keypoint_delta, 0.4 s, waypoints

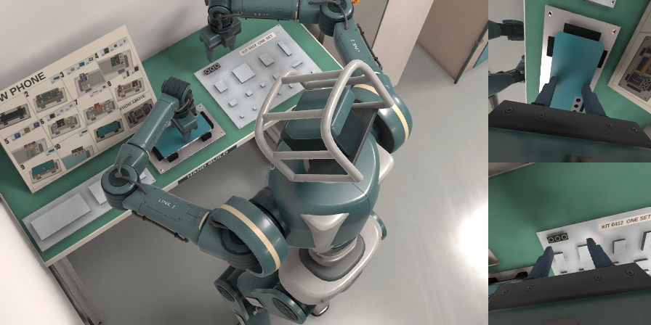R -8 1649 1168, 1 100 0, 80 -1 59, 64. L -115 1683 923, 0 100 0, -59 0 81, 48. Base. Camera 1725, 3 90 44, 100 -4 0

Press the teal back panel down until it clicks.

R499500501501501500501501500 L500501500497500503503500496
